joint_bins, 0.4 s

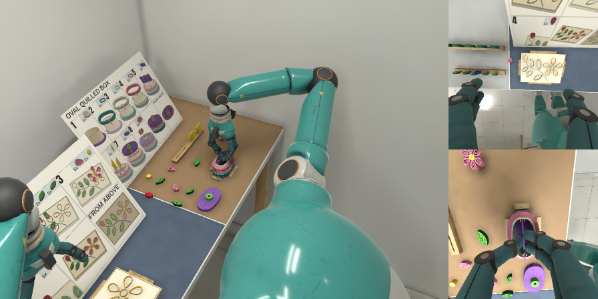R joints 86 114 -46 125 -69 88 38, 387 -377 64, -3 -1 -100, -100 -1 3, 0, tips 0 -7 145, 12 7 146, -12 8 146. L joints 147 91 -71 109 -55 116 -31, 400 277 260, 0 0 -100, 0 -100 0, 126, tips 0 75 145, 12 -74 147, -12 -74 147. Torso joints 312. Base. Camera -52 467 915, 34 -67 -66, -89 -45 -1

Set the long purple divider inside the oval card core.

127 128 128 128 127 127 128 5 128 117 132 128 138 131 128 138 131 128 128 128 128 128 128 128 255 128 128 128 128 128 128 128 128 128 128 128 128 128
